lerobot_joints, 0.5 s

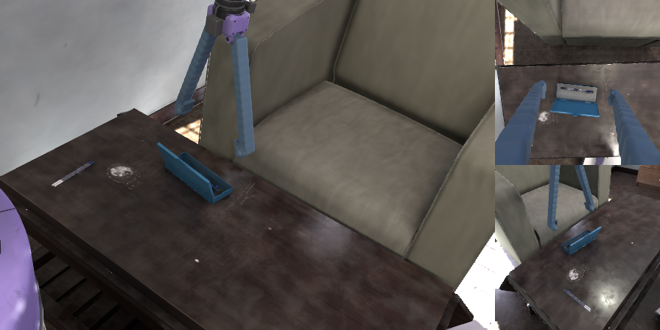R joints -35 75 67 0 38 27, 734 501 147, 0 0 -100, 15 -99 0, 190. Torso joints 194. Camera 79 -287 856, 56 55 -62, 77 -61 15
{"j1.pos": -35.5, "j2.pos": 74.7, "j3.pos": 67.1, "j4.pos": -0.1, "j5.pos": 38.1, "j6.pos": 27.0, "grip.pos": 100, "t1.pos": 193.8}

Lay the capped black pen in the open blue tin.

{"j1.pos": -35.2, "j2.pos": 73.5, "j3.pos": 66.5, "j4.pos": 0.0, "j5.pos": 40.1, "j6.pos": 26.6, "grip.pos": 100, "t1.pos": 193.7}
